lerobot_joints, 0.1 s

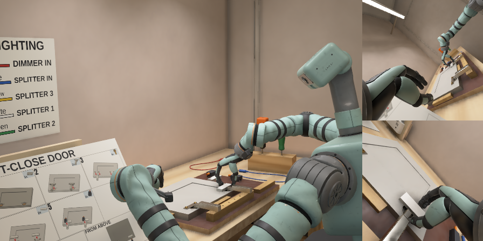R joints 91 60 -69 123 84 -96 111, 516 -97 55, 1 3 -100, 100 10 1, 32, tips 13 17 105, 18 61 105, 3 62 106. L joints 26 52 26 107 140 -92 -13, 480 307 146, 29 -57 -77, -34 69 -64, 22, tips 13 -22 104, 18 -56 105, 4 -57 106. Torso joints 163. Base. Camera -233 1136 490, 60 -79 -15, -80 -60 -2
{"right_j1.pos": 91.1, "right_j2.pos": 59.9, "right_j3.pos": -68.6, "right_j4.pos": 122.9, "right_j5.pos": 84.2, "right_j6.pos": -96.0, "right_j7.pos": 110.5, "right_grip.pos": 39, "right_thumb_x.pos": 12.6, "right_thumb_y.pos": 17.1, "right_thumb_z.pos": 104.7, "right_index_x.pos": 17.5, "right_index_y.pos": 61.2, "right_index_z.pos": 105.3, "right_middle_x.pos": 3.4, "right_middle_y.pos": 61.7, "right_middle_z.pos": 105.5, "left_j1.pos": 25.9, "left_j2.pos": 52.4, "left_j3.pos": 26.3, "left_j4.pos": 106.9, "left_j5.pos": 140.4, "left_j6.pos": -91.6, "left_j7.pos": -13.3, "left_grip.pos": 27, "left_thumb_x.pos": 12.9, "left_thumb_y.pos": -22.3, "left_thumb_z.pos": 104.5, "left_index_x.pos": 17.7, "left_index_y.pos": -56.2, "left_index_z.pos": 104.9, "left_middle_x.pos": 3.5, "left_middle_y.pos": -56.5, "left_middle_z.pos": 105.6, "t1.pos": 162.8, "forward.pos": 0.0, "left.pos": 0.0, "turn_left.pos": 0.0}

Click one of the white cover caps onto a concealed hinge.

{"right_j1.pos": 92.5, "right_j2.pos": 58.7, "right_j3.pos": -68.4, "right_j4.pos": 121.0, "right_j5.pos": 85.6, "right_j6.pos": -96.5, "right_j7.pos": 109.9, "right_grip.pos": 40, "right_thumb_x.pos": 12.8, "right_thumb_y.pos": 16.8, "right_thumb_z.pos": 104.7, "right_index_x.pos": 17.5, "right_index_y.pos": 61.3, "right_index_z.pos": 105.3, "right_middle_x.pos": 3.5, "right_middle_y.pos": 61.7, "right_middle_z.pos": 105.5, "left_j1.pos": 25.9, "left_j2.pos": 52.4, "left_j3.pos": 26.2, "left_j4.pos": 106.8, "left_j5.pos": 140.4, "left_j6.pos": -91.7, "left_j7.pos": -13.4, "left_grip.pos": 27, "left_thumb_x.pos": 13.0, "left_thumb_y.pos": -22.0, "left_thumb_z.pos": 104.5, "left_index_x.pos": 17.8, "left_index_y.pos": -56.4, "left_index_z.pos": 104.9, "left_middle_x.pos": 3.5, "left_middle_y.pos": -56.6, "left_middle_z.pos": 105.9, "t1.pos": 162.8, "forward.pos": 0.1, "left.pos": -0.2, "turn_left.pos": 0.0}
